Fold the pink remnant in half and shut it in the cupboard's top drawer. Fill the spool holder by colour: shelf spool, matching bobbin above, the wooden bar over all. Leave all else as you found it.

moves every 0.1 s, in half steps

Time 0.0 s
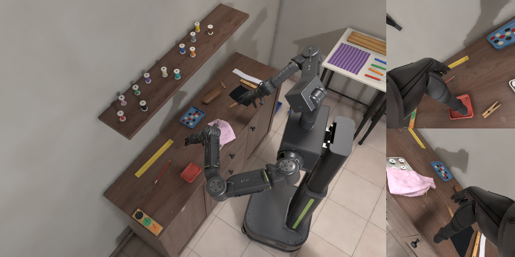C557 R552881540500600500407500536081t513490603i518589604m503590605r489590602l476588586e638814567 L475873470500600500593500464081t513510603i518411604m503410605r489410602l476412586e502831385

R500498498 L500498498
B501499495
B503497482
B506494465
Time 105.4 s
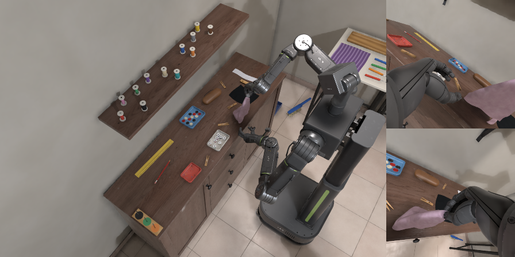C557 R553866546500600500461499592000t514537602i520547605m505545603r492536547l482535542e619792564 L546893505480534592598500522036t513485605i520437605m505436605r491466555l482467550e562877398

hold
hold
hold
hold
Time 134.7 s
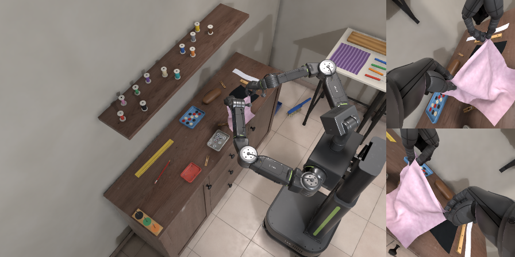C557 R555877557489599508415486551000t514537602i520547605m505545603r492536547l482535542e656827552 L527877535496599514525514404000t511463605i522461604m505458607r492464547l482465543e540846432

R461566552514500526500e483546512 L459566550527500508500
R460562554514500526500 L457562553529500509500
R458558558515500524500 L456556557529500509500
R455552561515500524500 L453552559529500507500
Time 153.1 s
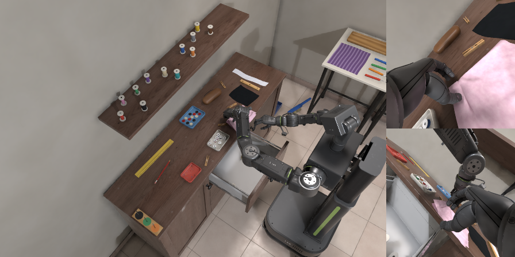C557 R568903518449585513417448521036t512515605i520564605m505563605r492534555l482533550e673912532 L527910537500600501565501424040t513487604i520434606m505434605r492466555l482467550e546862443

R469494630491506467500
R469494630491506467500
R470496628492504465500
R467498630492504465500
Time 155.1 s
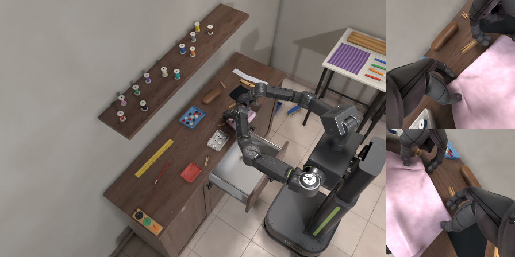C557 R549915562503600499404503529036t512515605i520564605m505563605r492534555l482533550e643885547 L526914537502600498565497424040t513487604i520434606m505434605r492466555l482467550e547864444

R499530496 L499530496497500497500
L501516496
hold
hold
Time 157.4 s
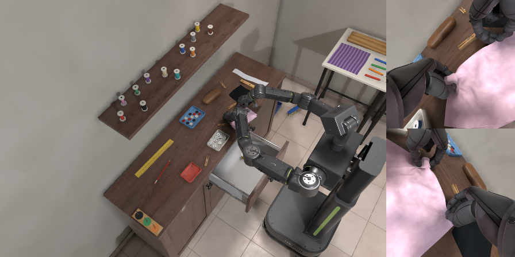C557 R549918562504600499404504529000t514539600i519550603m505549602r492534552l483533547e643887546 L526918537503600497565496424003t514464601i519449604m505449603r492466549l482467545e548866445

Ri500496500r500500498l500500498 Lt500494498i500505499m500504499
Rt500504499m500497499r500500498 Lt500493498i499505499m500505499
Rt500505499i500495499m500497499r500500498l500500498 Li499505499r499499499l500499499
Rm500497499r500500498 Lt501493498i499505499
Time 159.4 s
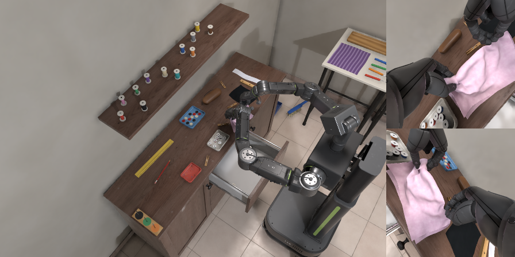C557 R550898552502600500404502529000t514540601i520548605m505546603r491536547l482535543e645872552 L529898527501600499562498421000t513463602i519452605m505452604r492464547l482465543e540856435

R496428394500498502500e484414508 L501426381501516502500
R500440385e483412504 L505438374502516500500
R506456380498496500500m500495498e476412498 L508454370500514498500e470474376
R513480374499496496500e474420490 L513480367497508497500e478474374
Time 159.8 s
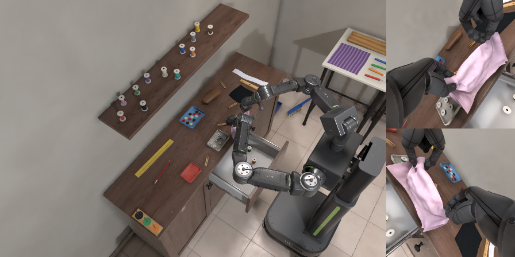C557 R550888533501600500404501528000t514540601i520549605m505546603r491536547l482535543e642858553 L529888506500600500555500416000t513463602i519452605m505452604r492464547l482465543e533851414

R520504371497496493500i498493497e469426484 L519504367493504494500e488484384
R527526369496496491500e464432479 L525528368489500493500e496500388
R530538372496494489500e459442474 L528540371490498491500
R532544374496494489500e451448466 L530546373489496493500
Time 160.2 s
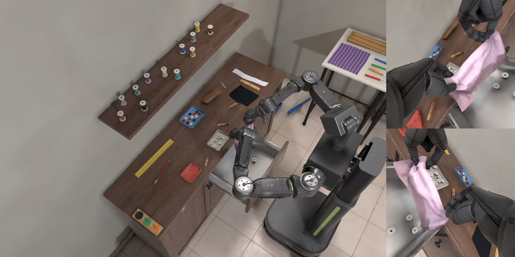C557 R554893511506600499403506525000t514540601i519549605m505546603r491536547l482535543e637846550 L533893484503600496555495416000t513463602i519452605m505452604r492464547l482465543e531850394

R532546374496494489500e444460460 L529548375490494491500
R532546374496496489500e437464452 L529548375487494493500
R533548376497496487500e432482449 L529548375488496491500
R536556383495496485500e432496447 L534558383486496490500
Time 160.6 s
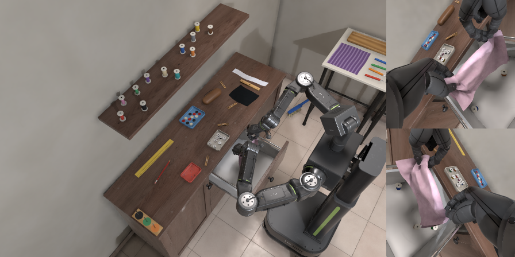C557 R559901489513599498403513522000t514540601i519549605m505546603r491536547l482535543e627839543 L538901463507599491557488419000t513463602i519452605m505452604r492464547l482465543e534853375

R540568390495496485500e433498443 L540570392484496488500
R546584410494498480500e442512449 L545586412482498488500
R551598430495498478500e450532458 L549600429481500485500
R554608445494498474500 L554610445479500485500
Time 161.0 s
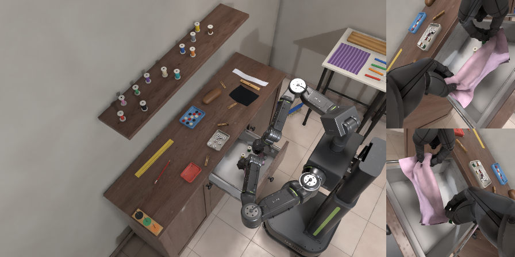C557 R567916474525597495405525521000t514540601i519549605m505546603r491536547l482535543e616841534 L545916448514597481556476421000t513463602i519452605m505452604r492464547l482465543e539857364

R554610455493500476500 L554610455477500484500
R546594463495500478500 L547594466480500487500
R536572471495500485500 L537572474484500490500
R523544483498500489500e490540491 L523542483
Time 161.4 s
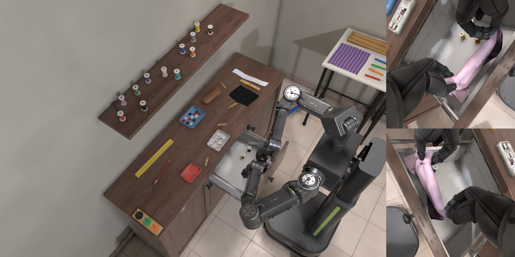C557 R574931468536593493409537520000t514540601i519549605m505546603r491536547l482535543e611852530 L552931442521593471554464424000t513463602i519452605m505452604r492464547l482465543e539863365

R512520493499500496500e499526498 L512520491
hold
hold
hold
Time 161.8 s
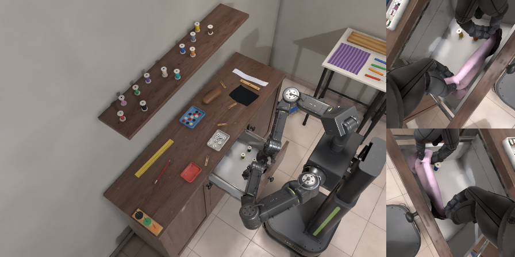C557 R575932467537592492410538520000t514541601i519549605m505546603r491536547l482535543e611855530 L553933441522593470554463425000t513463602i519452605m505452604r492464547l482465543e539864365

hold
hold
R504498501 L503498503
L503498505
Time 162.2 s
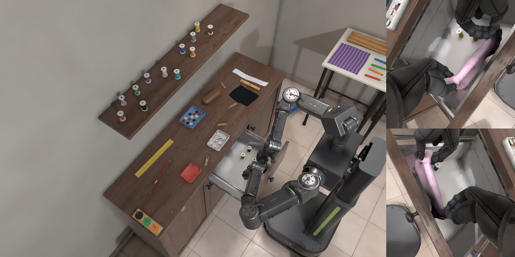C557 R575932467537592492410538520000t514541601i519549605m505546603r491536547l482535543e611855530 L553933441522593470554463425000t513463602i519452605m505452604r492464547l482465543e539864365

hold
hold
hold
R498512508501500504500 L496512507502500500500
R492528515501500506500 L492528515505500503500
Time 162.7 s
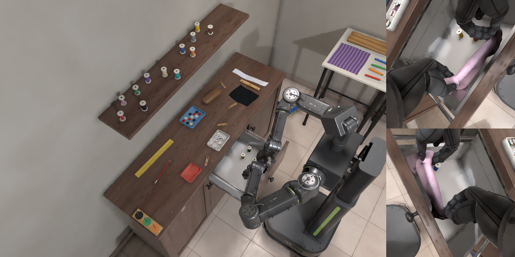C557 R575933468537593492409538520000t514541601i519549605m505546603r491536547l482535543e611855530 L553933442522593470554463425000t513463602i519452605m505452604r492464547l482465543e538865366

R489546520502500509500 L490546518507500506500
R490560518502500509500 L490560518507500506500e495522521
R490572516502500509500 L489572514507500506500
R489578514502500509500e507564497 L487578511507500506500
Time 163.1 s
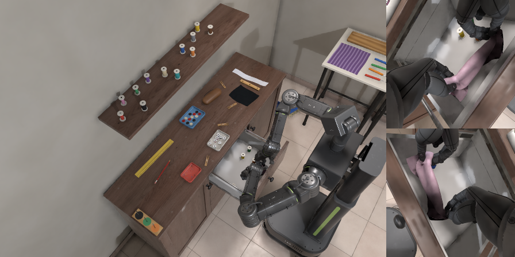C557 R572942471533594493408534520000t514541601i519549605m505546603r491536547l482535543e611861531 L551942445519594473555467423000t513463602i519452605m505452604r492464547l482465543e538868369

R477566521503500513500e517568506 L477566521512500509500
R466550533504500519500 L464548531518500512500
R455534543505500524500e527554515 L453534540519500515500
R450530546505500524500e527548515 L449528541519500515500
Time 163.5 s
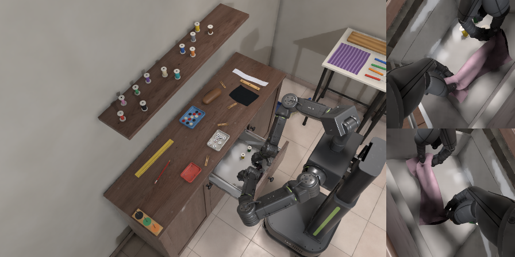C557 R567952475524597495405525520000t514540601i519549605m505546603r491536547l482535543e614871532 L545952449514597481557476421000t513463602i519452605m505452604r492464547l482465543e538873372

R448532545503500521500e519540507 L447528543516500512500
R448536545502500517500 L447534541512500509500
R453542540502500511500 L452540540509500506500
R458546537 L456548537
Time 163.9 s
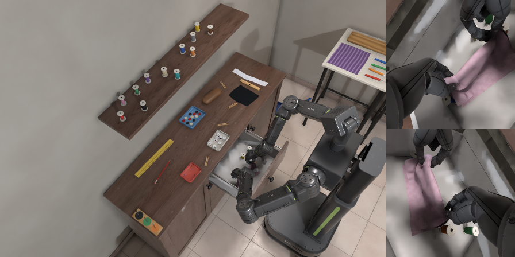C557 R558958483515599497403516521000t514540601i519549605m505546603r491536547l482535543e617877532 L536958457509599488557485420000t513463602i519452605m505452604r492464547l482465543e537877376

R466548531 L464548531
R472548524 L472548524
R479550518 L479548518
R484546515 L484546515
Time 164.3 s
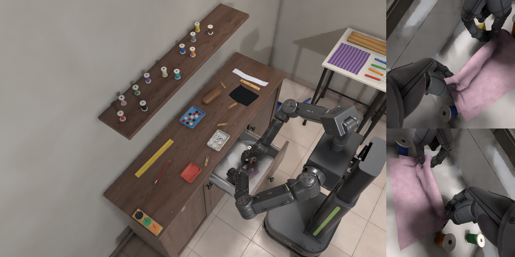C557 R552967488515599497403515521000t514540601i519549605m505546603r491536547l482535543e616882529 L530967461509599489557486419000t513463602i519452605m505452604r492464547l482465543e537881383

R489534510 L491532510
L497516505
hold
hold
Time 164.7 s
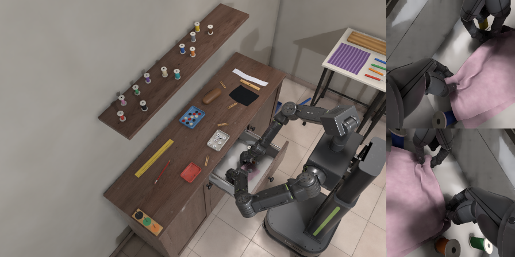C557 R551971489514599497403515521000t514540601i519549605m505546603r491536547l482535543e616885527 L529971463508599489558486419000t513463602i519452605m505452604r492464547l482465543e538884385

hold
Li499507498
Rt500501499i500497499m500500499r500500501l500500501 Lt500497498i500503499m500502499r500501501l500500501
Rt499488502i500505500m500509501r500499503l501498504 Lt500509501i500494500m501494500r500501503l501501504
Rt499479504i501511501m500514502r500498507l501497505 Lt499518502i500488500m501488501r500502507l501502506
Rt499477503i500512501m501514502r500499505l501498505 Lt499519503i500487501m501487502r500501505
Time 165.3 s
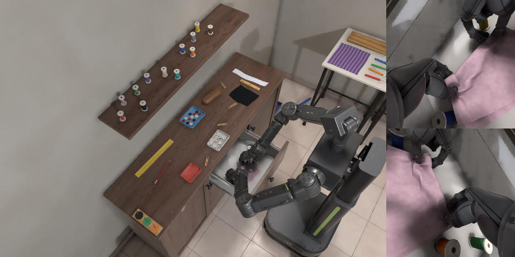C557 R551971489514599497403514521015t513527604i520556605m505556605r491534551l482533547e616885527 L529971463508599489558487419016t513473603i520444605m505444605r492466551l482467547e538884385

Rt499486502i500508501 Lt499513502i500492501m500492501l500501503
Ri500503500m500503500r500500502l500500502 Lr500500502
Rt500499500 Ll500500502
Rr500500502l500500501 Lr500500502
hold
Lr500500501
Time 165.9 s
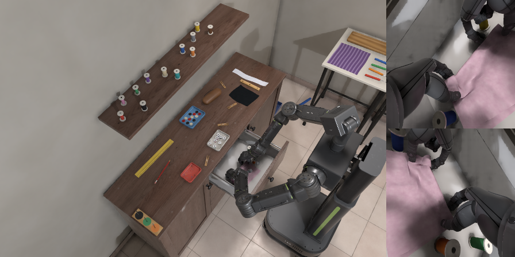C557 R551971489514599497403514521030t513518605i520561605m505561605r491534555l482533550e616885527 L529971463508599489558487419031t512483605i520439606m505439605r492466555l482467550e538884385

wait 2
R505472497e496478509 L505472497e493480496
R510442494e497460520 L508442494
R512410493e499442531 L510410492500498500500
R512390493500498500500e500432533 L514390491
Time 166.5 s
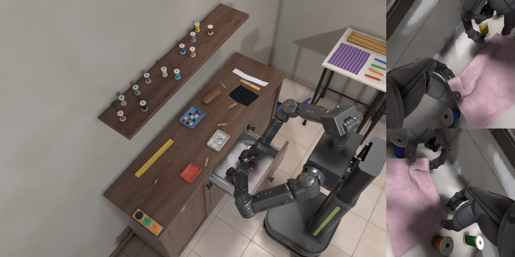C557 R551964488514599497403514521030t513518605i520561605m505561605r491534555l482533550e616879530 L529964462508599490558487420031t512483605i520439606m505439605r492466555l482467550e536879382

R512376491e502422533 L514378491
R512370491500496500500e503420530 L517372490498498500500
R515368489e504416526 L519370488498498500500
R517368488 L522368485
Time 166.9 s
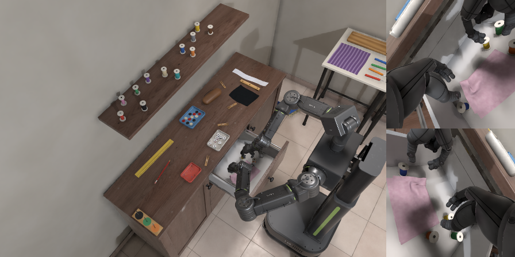C557 R553943487513599498403513519030t513518605i520561605m505561605r491534555l482533550e617866536 L532943460508599490559487420031t512483605i520439606m505439605r492466555l482467550e535869376

R522368485500498498500 L525368483500498500500
R525368483 L527368482
R525370483500496498500e512420511 L527370482498498500500
R525374483e514424510 L527374482
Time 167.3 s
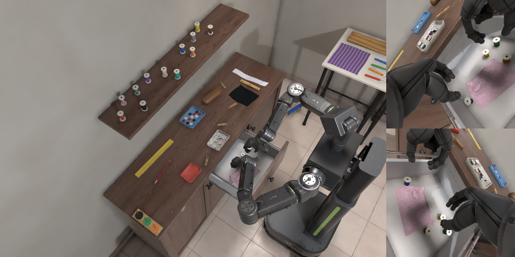C557 R557921484513599498403514519030t513518605i520561605m505561605r491534555l482533550e619853539 L535921457508599490560488421031t512483605i520439606m505439605r492466555l482467550e537860369

R520394486e510434502 L522394485
R517418488e509438498 L519418488
R510448492e505456497 L512450495
Re502476499 L507476497
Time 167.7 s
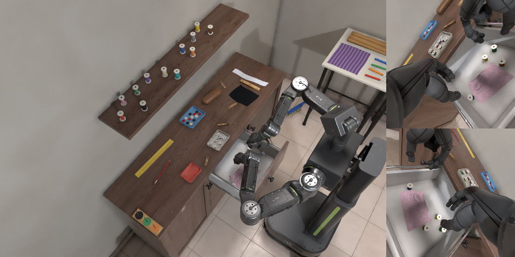C557 R559906482514599498403514518030t513518605i520561605m505561605r491534555l482533550e620842539 L538906455508599490560487421031t512483605i520439606m505439605r492466555l482467550e537855366

hold
hold
hold
R510500494500498516500t500503500i500497500m500497500 L498466501503498503500t500502500i500498500m500498500
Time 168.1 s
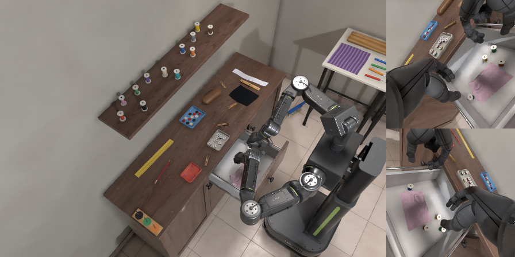C557 R559905482514599498403514517030t513518605i520561605m505561605r491534555l482533550e620841539 L538905455508599489560486421031t512483605i520439606m505439605r492466555l482467550e538854366

R517502490501494531500t500509500i500491500m500492500 L494430501509496506500t500505500i500495500m500495500
R523504483502492544500t500512500i500487500m500488500 L489394502512494509500
R525504481504492546500t500503499i500498499m500499499 L489374504514494511500e508458494
R525504481503492548500t501509497i499496498m500496498r500500499l500500499 L491366512514496511500e506440501
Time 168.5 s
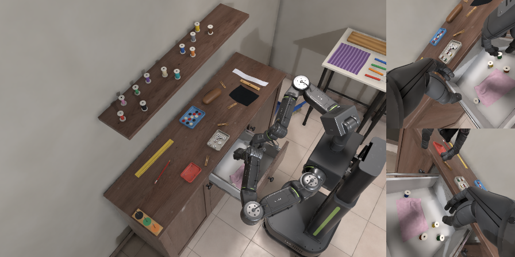C557 R561905480493600500401493514011t513527605i520551606m505552605r491534555l482533550e623844541 L537891455504600495563494422040t512487605i520434606m505435605r492466555l482467550e539850364

R523504479503490548500t500503500i500497500m500496500r500500501l501500500 L497364522514496511500e504428511
R523504479503490548500t500503500i500496500m500497500r500499500 L508366537514498511500e504412528
R525506479503492548500t500507498i499495499m500496499r500500499l500500499 L519372552512498511500e505400540
R527508480503492548500t500499500i500499500m500499500r500500501l500500501 L530380565510500511500e512386554
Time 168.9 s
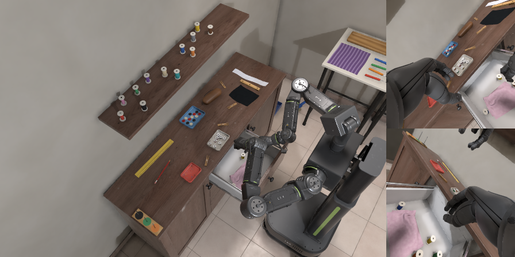C557 R564906476466594501406466508004t513532603i520548605m505549604r491534555l482533549e624852543 L536868461498600503564504423041t512487605i520434606m505434605r492466555l482467550e539836367

R528506476502490546500t500501500i500499500m500499500r500500501e509576504 L536392572510500509500e518386562
R525504471499490539500t501505498i500497499m500497499r500500499l500500499e547654509 L536414566509500506500e520408556
R521506482501494531500t501513495i499493497m500494497l501500498e578692508 L530434554507500506500e518430547
R518508494502500525500t500497501i500501501m500501501r501500500l501500500e580668500 L524450545505502503500e518444539
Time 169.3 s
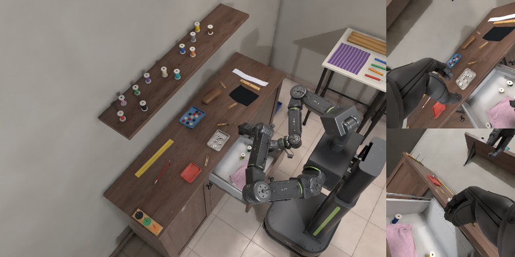C557 R567906471445584499416445503000t514537602i519545604m505546603r491534554l482533549e629873544 L542852472494599508564510424041t512487605i520434606m505434605r492466555l482467550e542820377

R516508500503500523500t500500501i500500501m500500501r501500500l501500500e563612494 L523456540503502503500e516450535
R521510489502498527500t500496502i500501501m500502502r500501498l500501499e554584488 L526450545505502503500
R530512478502496533500t500497501r499500501l500500501e562592482 L533432559507502506500
R545518467503494542500t499496502i501502501m500501501e577604469 L537424568507502506500
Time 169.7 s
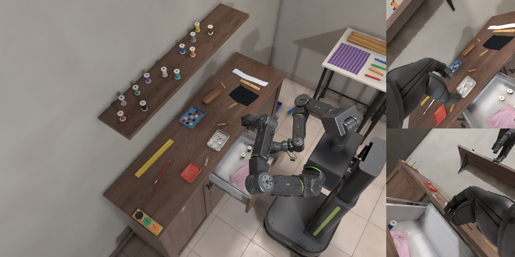C557 R570907470433574500426433502000t513534603i519546605m505547605r492534553l482533548e640891542 L546844480492599511563514423041t512487605i520434606m505434605r492466555l482467550e546811384

R560522456504496546500r500500502e593614456 L538430564507502506500e532446557
R577530444501496548500i500501500r500500501e608614443 L530448548e532454540
R592538431502498546500e622612428 L517470525e522470520
R595556430501498537500e627596423
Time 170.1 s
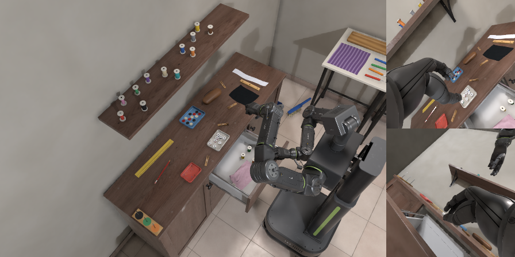C557 R581911462416554499446416500004t512531605i520547605m505547605r492534556l482533550e657910534 L551834489490599513562517423041t512487605i520434606m505434605r492466555l482467550e551803392

R580582439501498529500e604568434
R553608459e576542448
R523626483e548526462
R495620505500498500500
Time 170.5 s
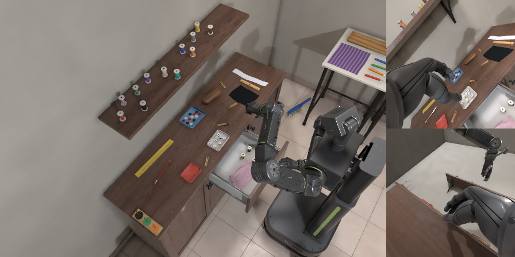C557 R591926454410543499457410499004t512531605i520547605m505547605r491534556l482533550e671919523 L551833490490598514562517423041t512487605i520434606m505434605r492466555l482467550e551803392

R470590524 L502500499
R454556537
R445528542
R432514554m500505502
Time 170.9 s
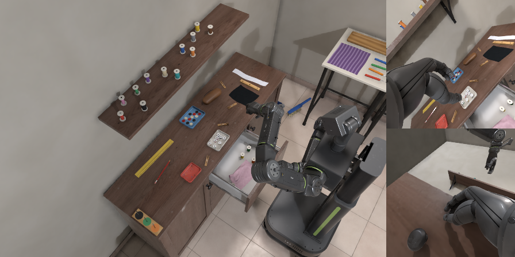C557 R585938458410543498457410499001t512531605i520547605m505543602r491534556l482533550e670919523 L551833489489598514562518423041t512487605i520434606m505434605r492466555l482467550e551803392

R413506566m500507503
R400504575m500507504
R391502581500502498500m500508505e444474528
R390500585m500508505e441472525
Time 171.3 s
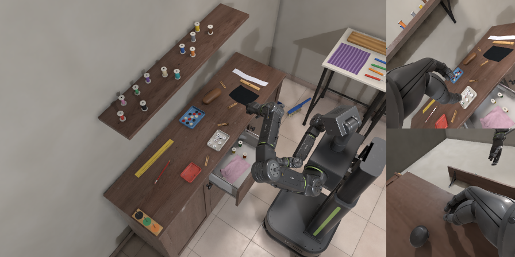C557 R571939469410544498457410499002t512531605i520547605m505544602r491534556l482533550e663916527 L551834489489598514562517423041t512487605i520434606m505434605r492466555l482467550e551803392

R388500584m500509505e440472521
R390500583m500510506e441474517
R390498583m500511506e440474511
R391498581m500511506e437474506
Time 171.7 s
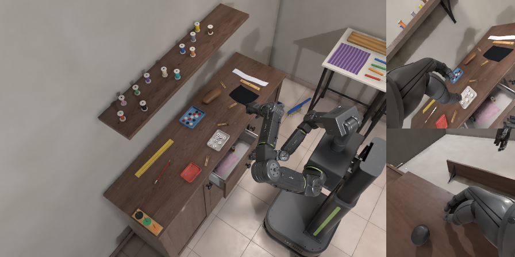C557 R553940482410544498456410499003t512531605i520547605m505545604r491534556l482533550e654912530 L551834489489598514562517423041t512487605i520434606m505434605r492466555l482467550e551803392

R393498580m500511505e436474501
R403498572m500512505e439476498
R423496558e449480496
R440496544m501512505e460484495
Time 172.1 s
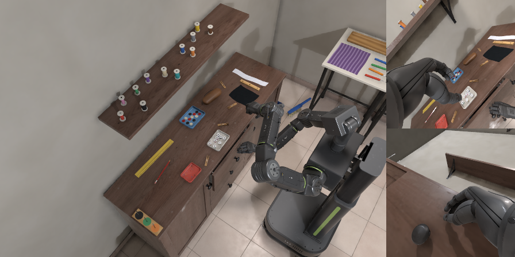C557 R538940494410544498456410499003t512531605i520547605m505546605r491534556l482533550e644908530 L551834490489598514562517423041t512487605i520434606m505434605r492466555l482467550e551803392

R453496534e466486494
R463496526m501512504
R475496517m501513504
hold
